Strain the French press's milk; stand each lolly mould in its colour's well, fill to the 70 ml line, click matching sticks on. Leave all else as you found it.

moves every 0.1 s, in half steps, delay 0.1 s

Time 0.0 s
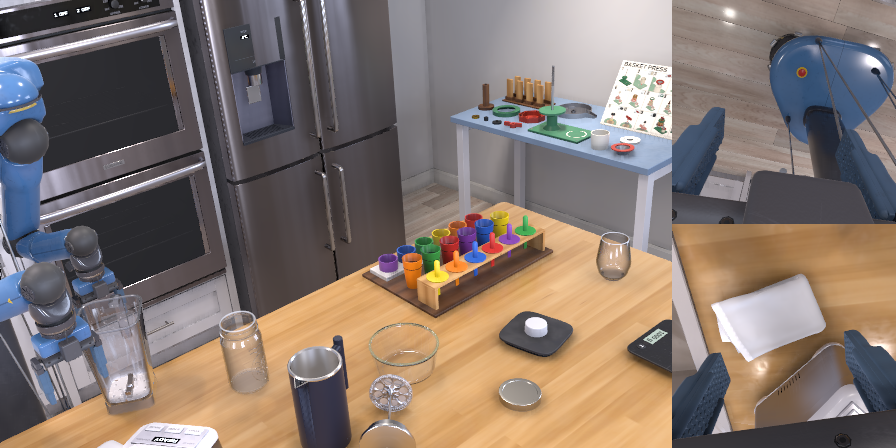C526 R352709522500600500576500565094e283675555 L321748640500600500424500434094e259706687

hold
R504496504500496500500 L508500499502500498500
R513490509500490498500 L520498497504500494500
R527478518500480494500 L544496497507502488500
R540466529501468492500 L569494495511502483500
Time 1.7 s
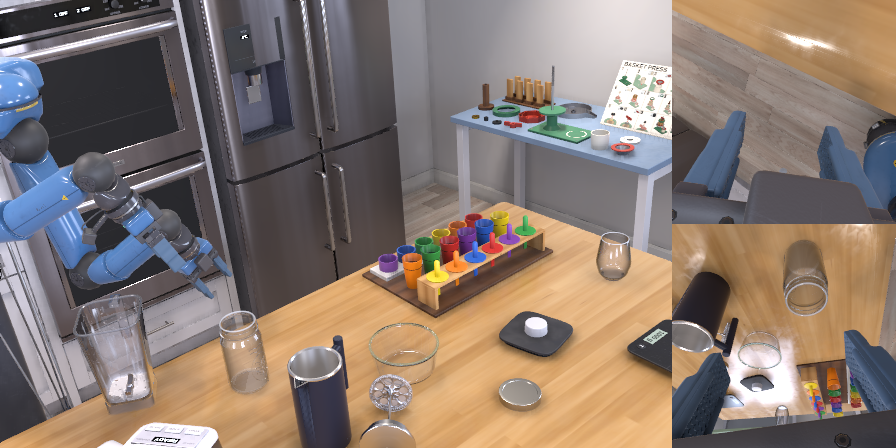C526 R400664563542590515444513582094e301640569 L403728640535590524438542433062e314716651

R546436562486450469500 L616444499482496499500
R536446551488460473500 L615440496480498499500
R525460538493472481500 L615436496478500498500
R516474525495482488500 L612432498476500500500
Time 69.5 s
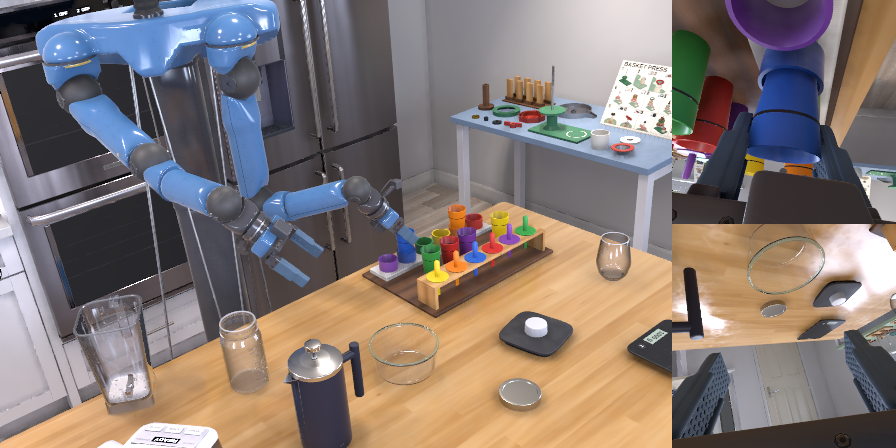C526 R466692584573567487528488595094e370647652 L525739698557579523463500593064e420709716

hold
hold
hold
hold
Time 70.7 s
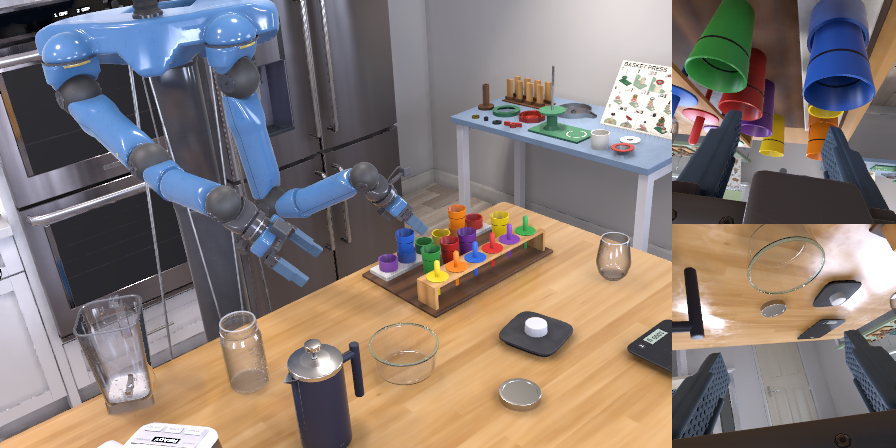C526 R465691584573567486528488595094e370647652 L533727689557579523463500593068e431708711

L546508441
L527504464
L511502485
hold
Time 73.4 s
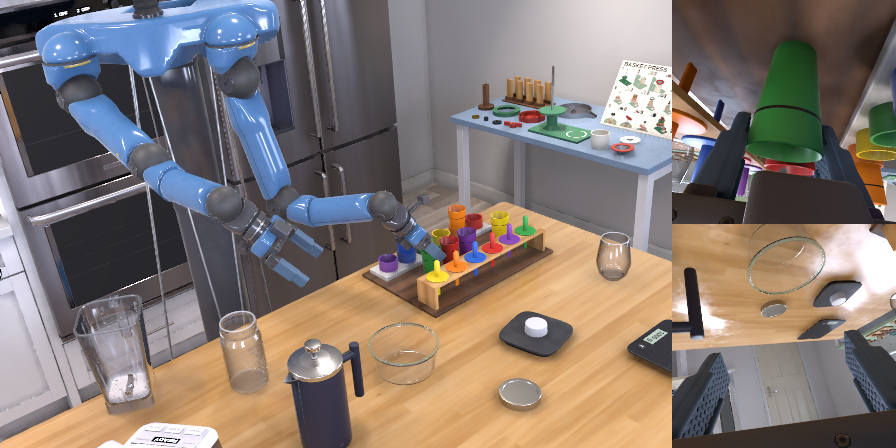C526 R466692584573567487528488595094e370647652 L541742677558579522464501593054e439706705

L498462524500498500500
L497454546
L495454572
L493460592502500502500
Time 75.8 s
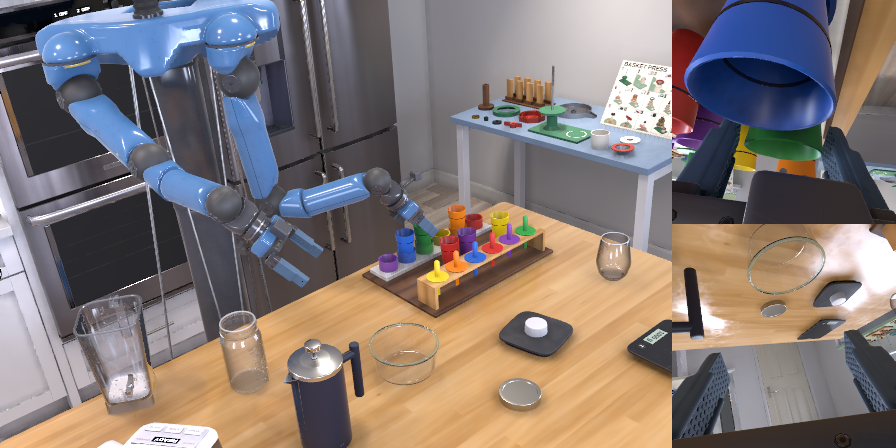C526 R466692584573567487528488595094e370647652 L540739708558579523463500593068e430708714

hold
L498486500
L500470498
L502454494
L509446487
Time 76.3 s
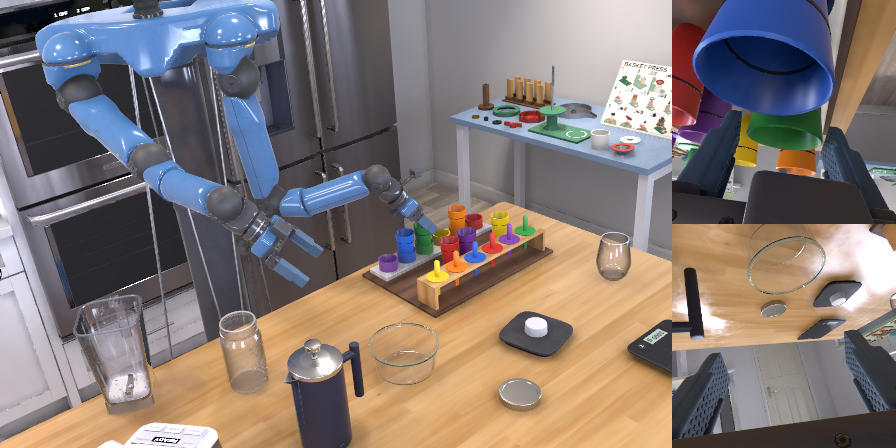C526 R466692584573567487528488595094e370647652 L540736708558579523463500593068e430708714

L527458466
L542476445
L555496430
L558508426
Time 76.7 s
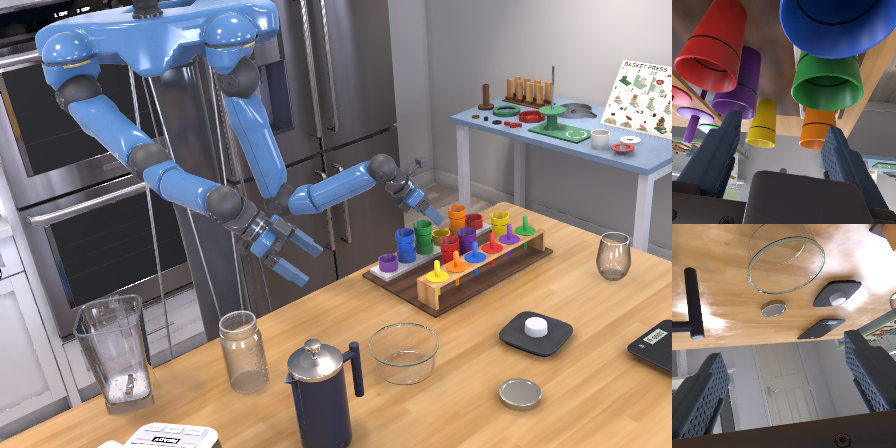C526 R465691584573567486528488595094e370647652 L545727701558579523463500593068e439707710

L544510443
L527506464
L511500483
hold
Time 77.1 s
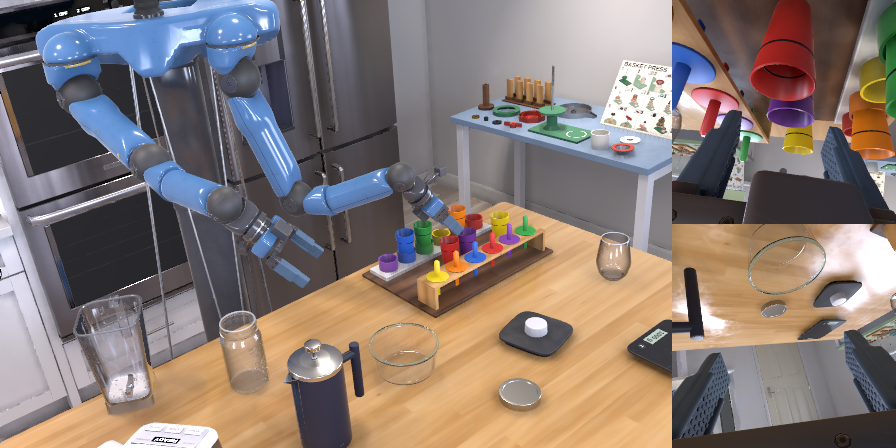C526 R466692584573567487528488595094e370647652 L555729688557579523463500593068e450703704

hold
hold
hold
hold
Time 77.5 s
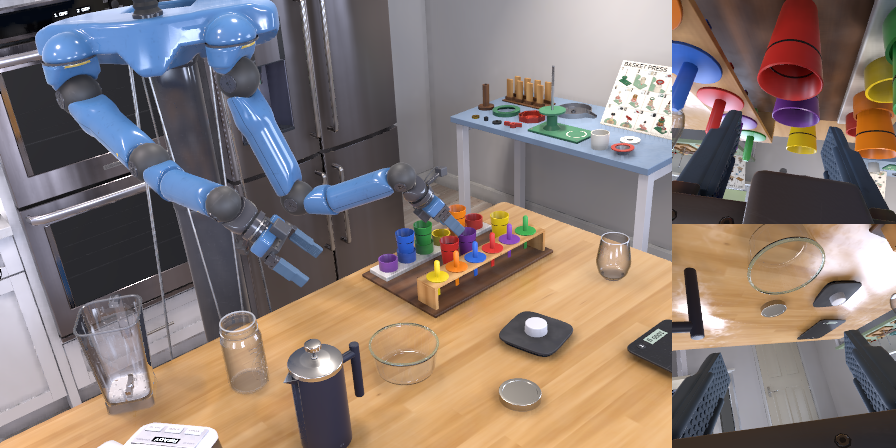C526 R465692584573567487528488595094e370647652 L555729687558579523463500593068e450703704

L502502500
hold
hold
hold
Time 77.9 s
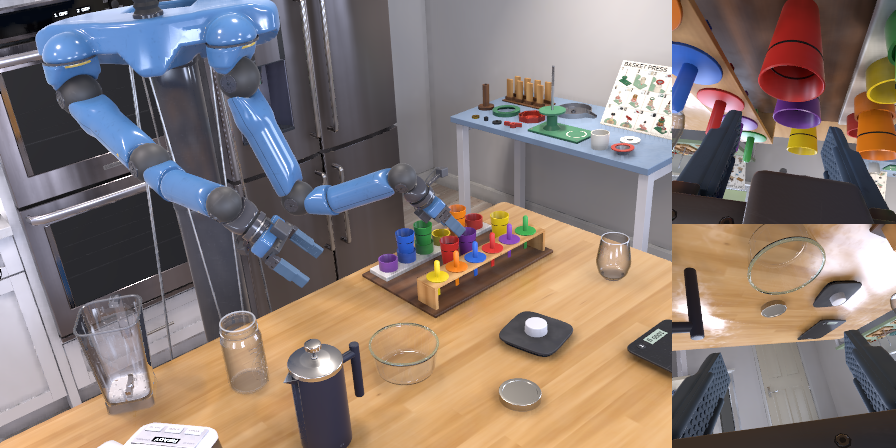C526 R466692584573567487528488595094e370647652 L556729687558579523463500593068e450703704

L500514500
L500532500500500502500
L498550500
L500558500
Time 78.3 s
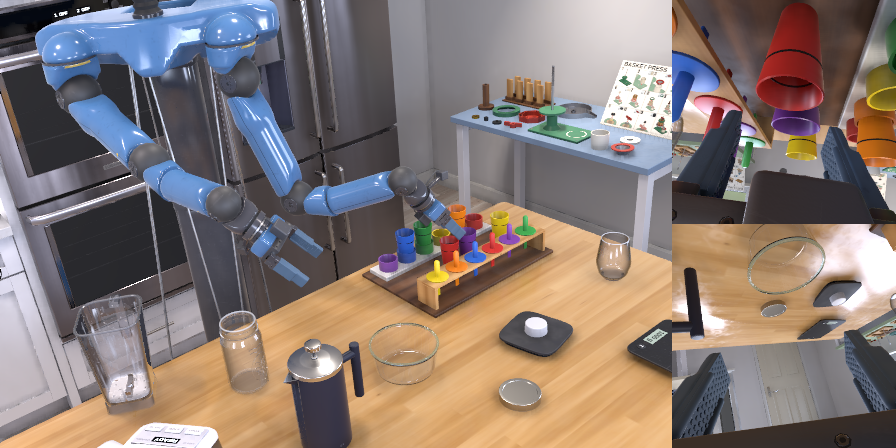C526 R466692584573567487528488595094e370647652 L556733687557579523463500593068e450703704

L498548500
L498526500
L498510500
hold
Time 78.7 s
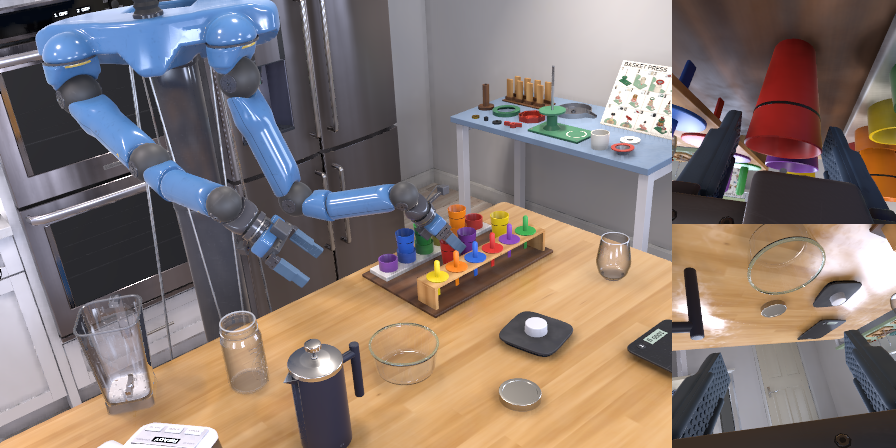C526 R466692584573567487528488595094e370647652 L556743687557579523463500593068e449704704

hold
L500500500500502500476
hold
hold
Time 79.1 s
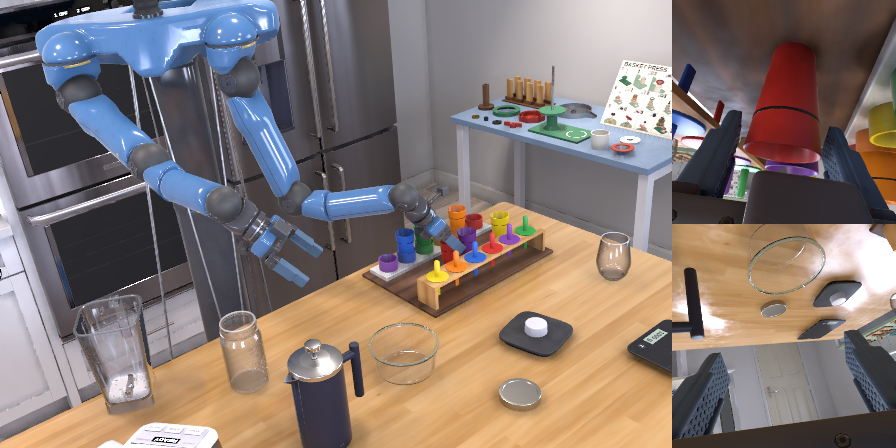C526 R466692584573567487528488595094e370647652 L555743687557579522464500593068e448704705

hold
hold
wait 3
L500498502500498500490
L500496502
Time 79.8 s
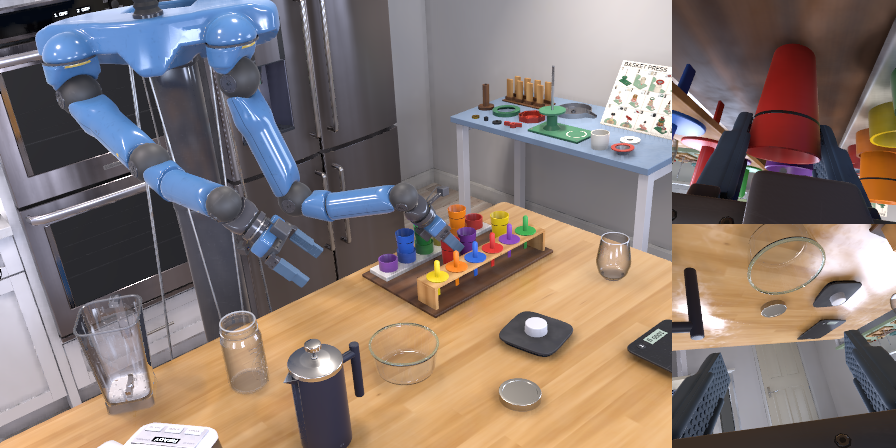C526 R466692584573567487528488595094e370647652 L555743687557579522464500593051e448704705

L500488500
L500476500
L500454500
L500436500
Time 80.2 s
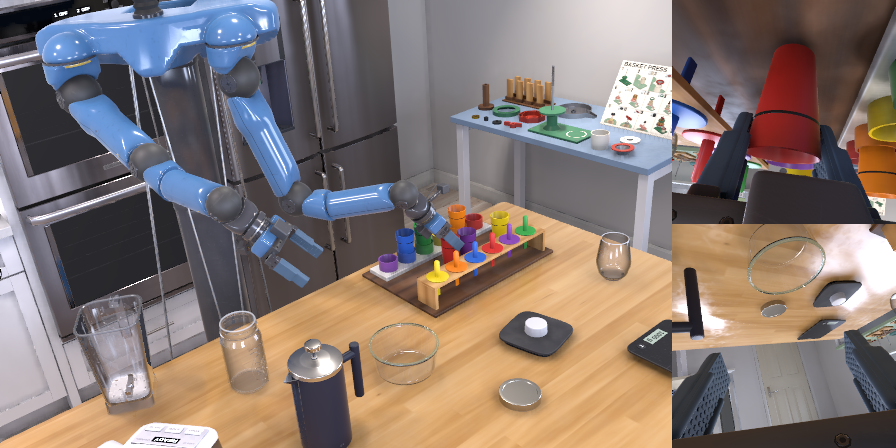C526 R466692584573567487528488595094e370647652 L555740687557579523463500593051e449704704

L502424504
L505420510
L514432529
L522450550
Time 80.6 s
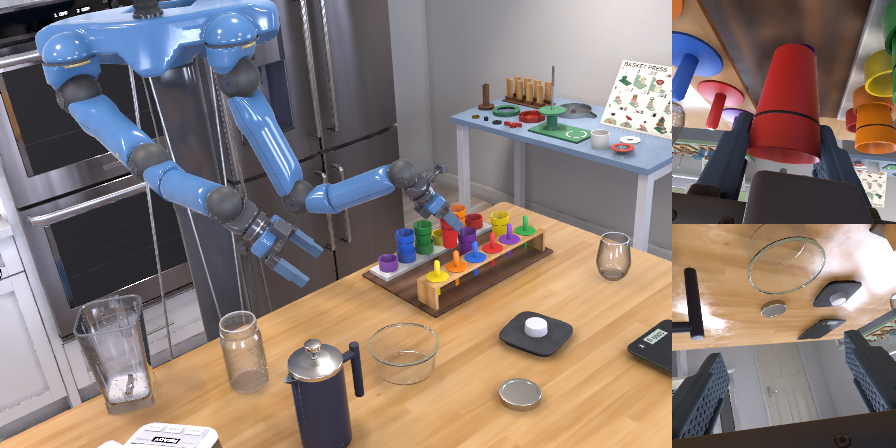C526 R466692584573567487528488595094e370647652 L556725688557579523463500593051e452703704

L535468573
L543482591
L549490602
L548492604
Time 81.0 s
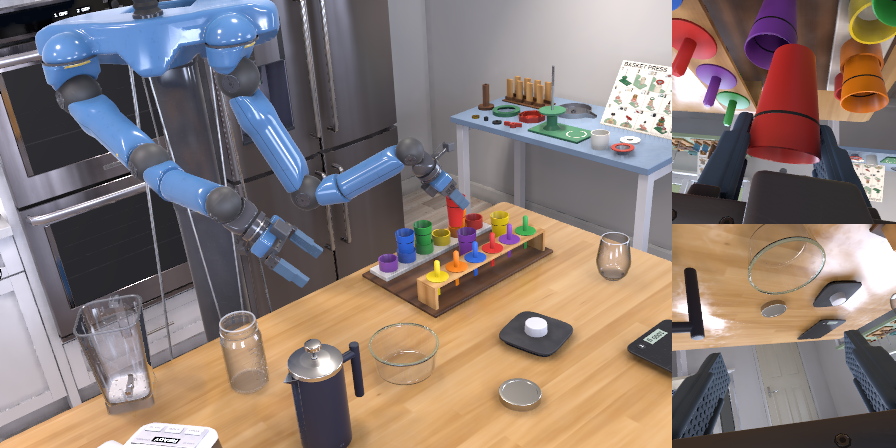C526 R466692584573567487528488595094e370647652 L563717703557579523463500593051e458700707

L548490604
L547494600
L540504589
L535514575
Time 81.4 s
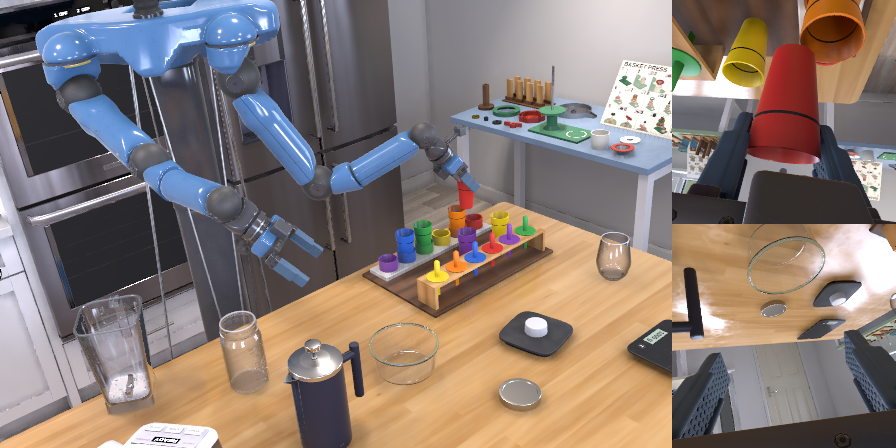C526 R466692584573567487528488595094e370647652 L575716726557579523463500593051e466697715

L524530552
L512542529
L505538512
L500526502
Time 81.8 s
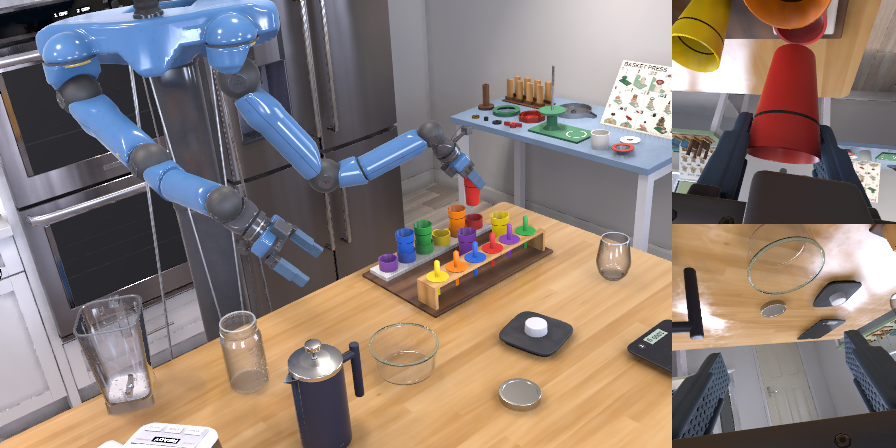C526 R466692584573567487528488595094e370647652 L580722739557579523463500593051e470695719

L498514498
hold
hold
hold
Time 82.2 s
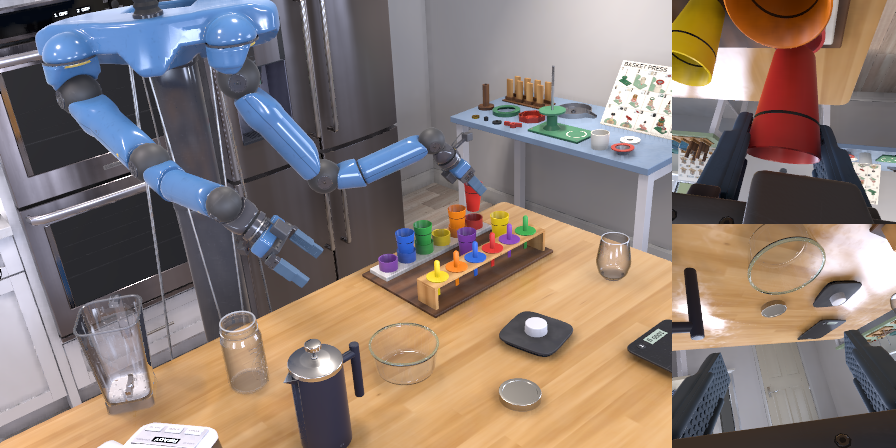C526 R466692584573567487528488595094e370647652 L580726739557579523463500593051e469695719

hold
hold
L498498500
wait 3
L498508500
L498520500
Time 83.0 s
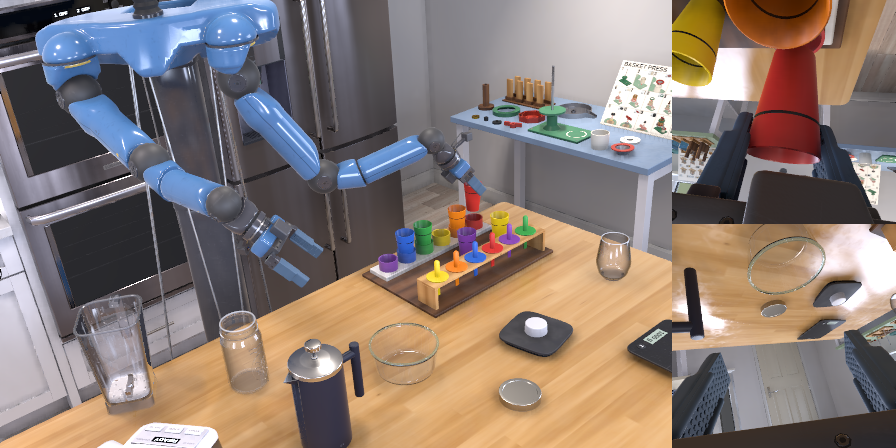C526 R466692584573567487528488595094e370647652 L580726739557579523463500593051e469695719

L498536498
L498548498
L498548498
L500538500
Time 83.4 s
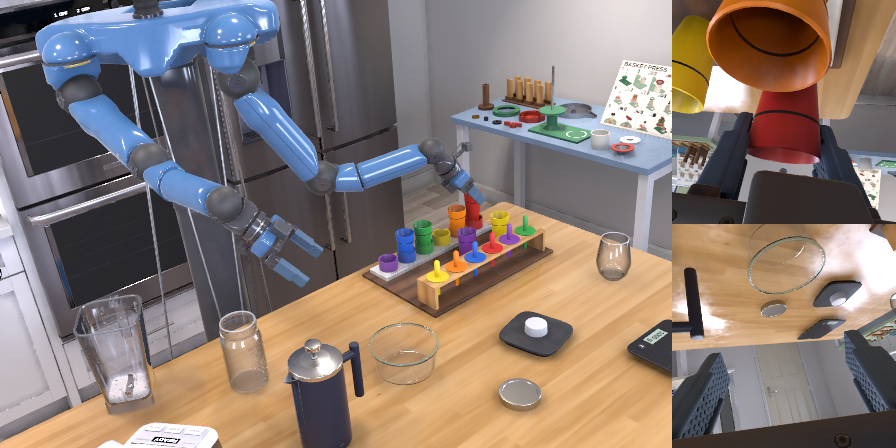C526 R466692584573567487528488595094e370647652 L580736738557579523463500593051e467696719

L498524500
L498512500500500500517
L498506500
hold
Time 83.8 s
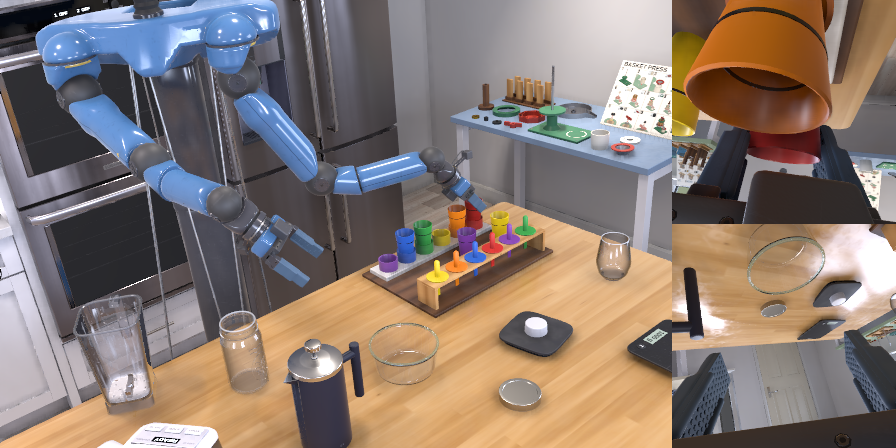C526 R466692584573567487528488595094e370647652 L580740738558578523463500593051e467697719

hold
hold
hold
hold
hold
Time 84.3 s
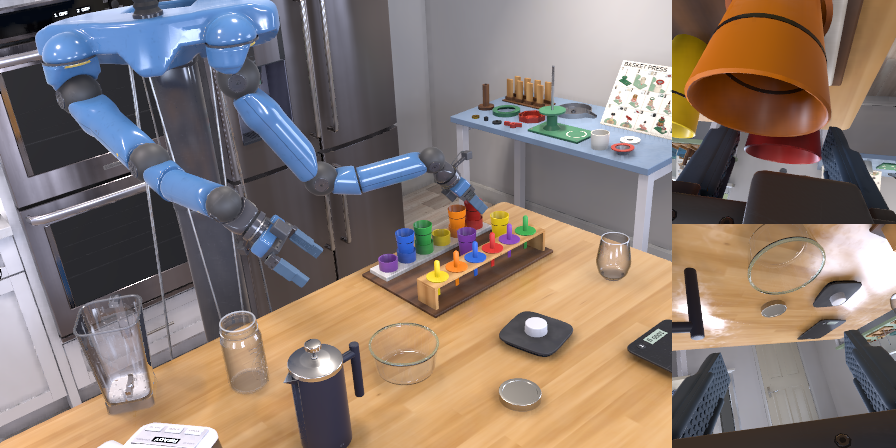C526 R466692584573567487528488595094e370647652 L580740738557579523463500593068e467697719

L500486500
L500472500
L502454494
L509444487
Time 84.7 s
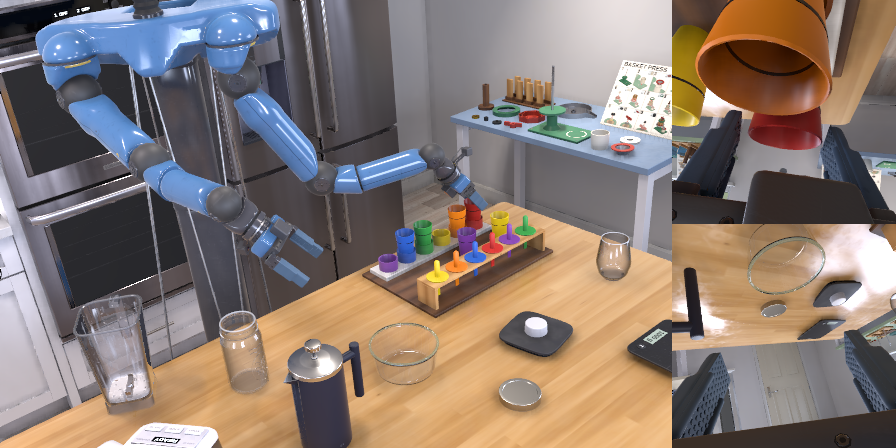C526 R466692584573567487528488595094e370647652 L580736738557579523463500593068e467696719

L526454468
L544474449
L555494434
L557508430
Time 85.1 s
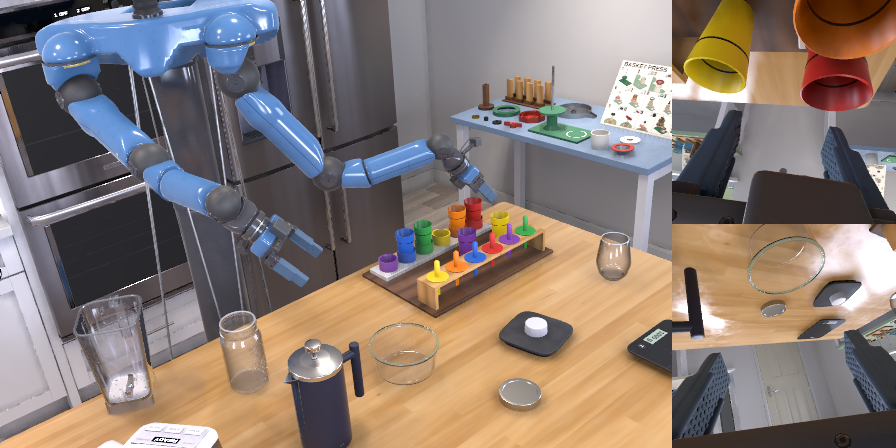C526 R465691584573567487528488595094e370647652 L587727730557579523463500593068e473693717

L546508445
L529504466
L511500485
hold
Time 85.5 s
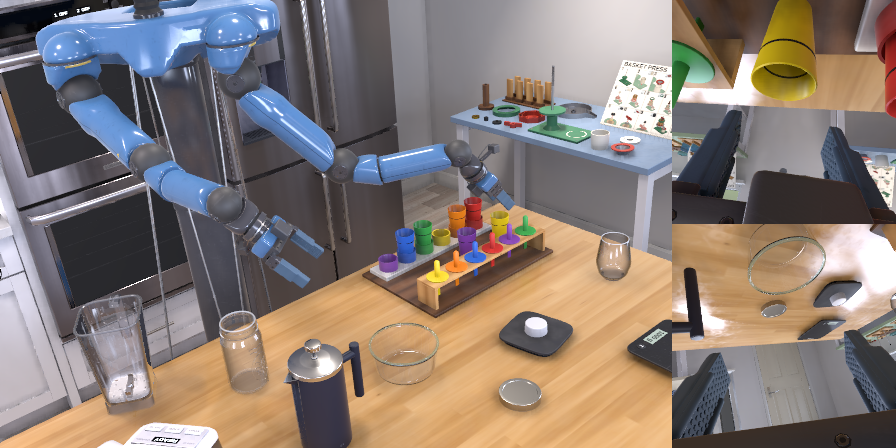C526 R466692584573567487528488595094e370647652 L596729719557579523463499593068e482685712

hold
hold
L500516498
L502534496
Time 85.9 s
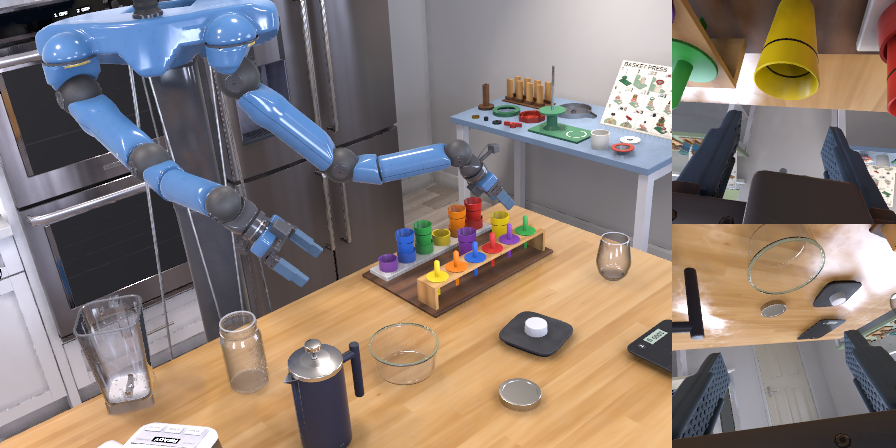C526 R465692584573567487528488595094e370647652 L596729719557579523463500593068e483685711

L502552496500502500500
L502560498
L500546500
L498526500
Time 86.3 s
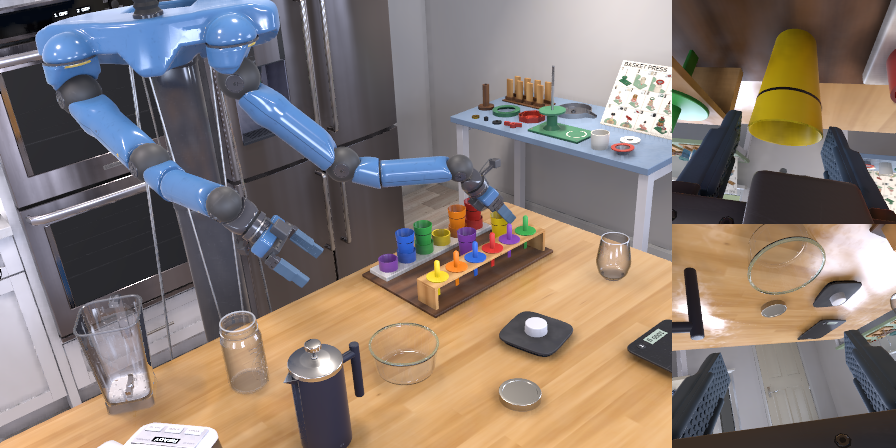C526 R466692584573567487528488595094e370647652 L596741718557579523464500593068e483684711

L498512500498500500500
hold
hold
L498498500500500500476
hold
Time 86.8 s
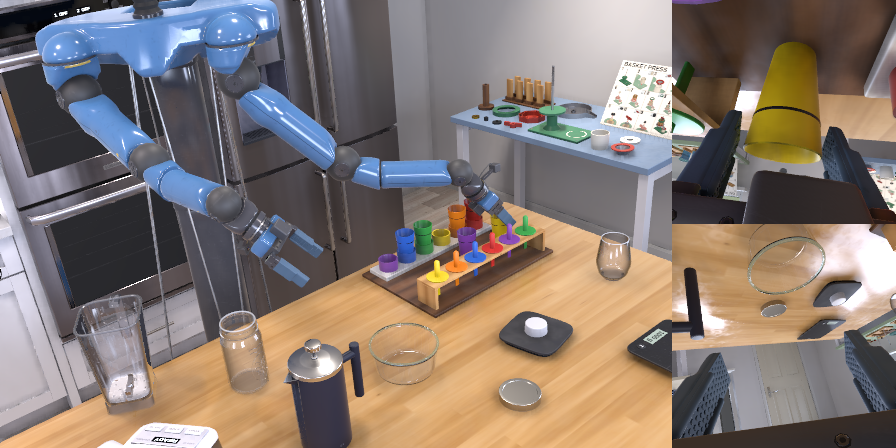C526 R466692584573567487528488595094e370647652 L596743718557579522464501593068e484684711

L500500500
hold
hold
hold
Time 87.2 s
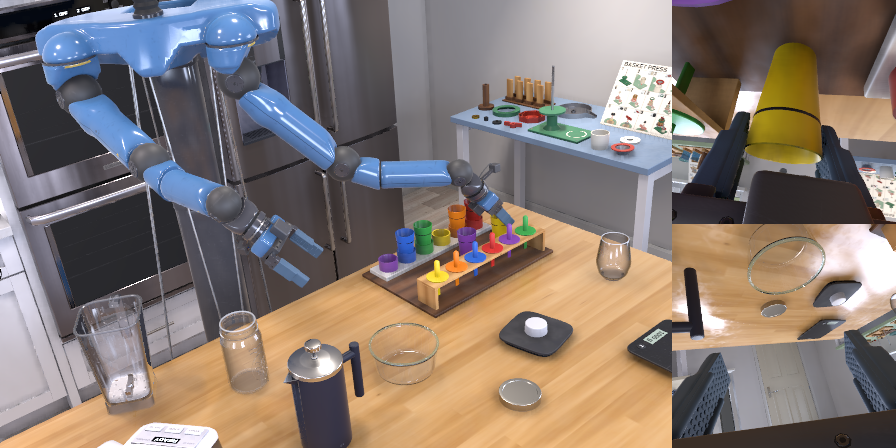C526 R466692584573567487528488595094e370647652 L596743718557579522464500593051e484684711

hold
hold
L500490500500500500490
L500478500
L498462500
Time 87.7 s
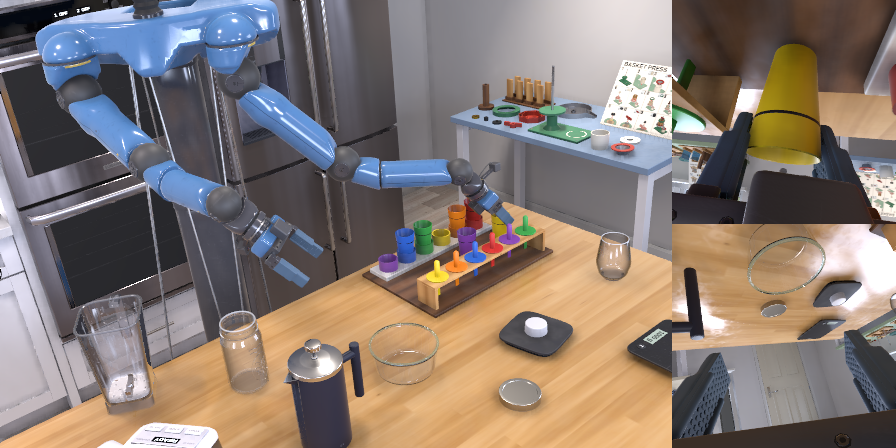C526 R466692584573567487528488595094e370647652 L596742718557579522464500593051e484684711

L496446502
L490434501
L480430501
L460438501
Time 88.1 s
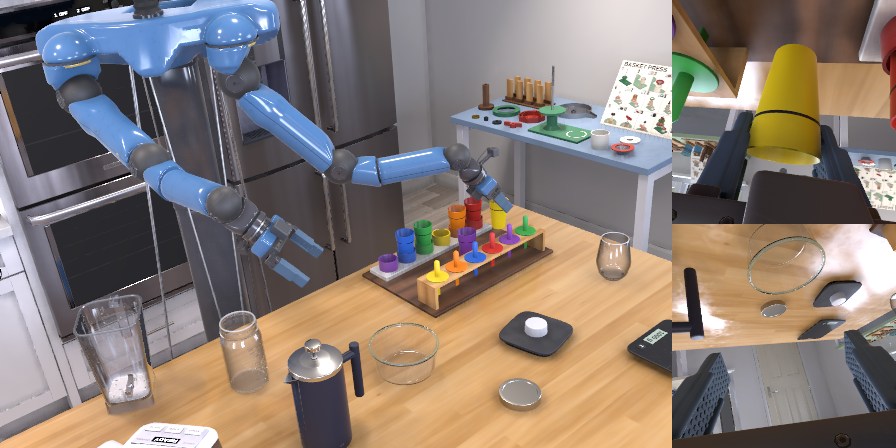C526 R466692584573567487528488595094e370647652 L595729718557579522464501593051e482686711

L440448502
L418462500
L402472501
L394482502
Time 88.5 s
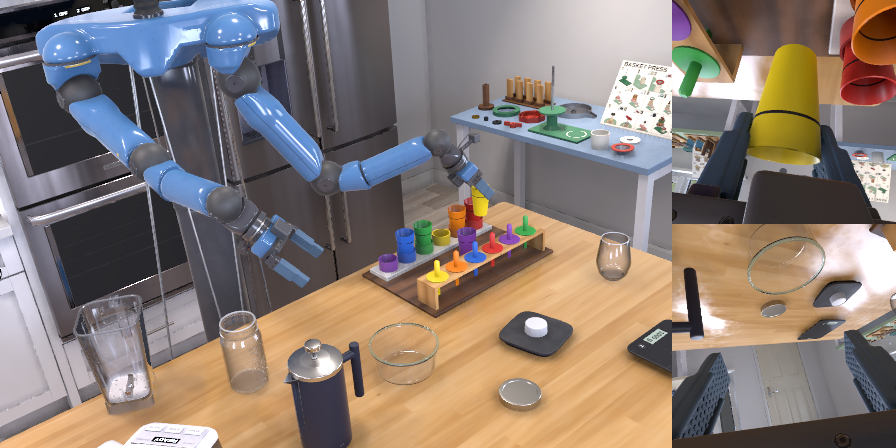C526 R466692584573567487528488595094e370647652 L580719718558579522464501593051e471694712

L394490500
L410504501
L430520501
L454532501
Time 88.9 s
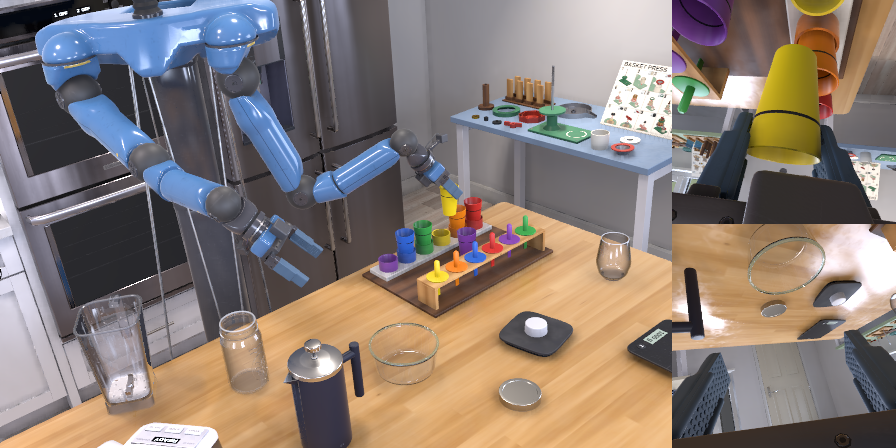C526 R465692584573567487528488595094e370647652 L558718719558579522464501593051e453703713

L474536500
L488530499
L496522500
L498512500
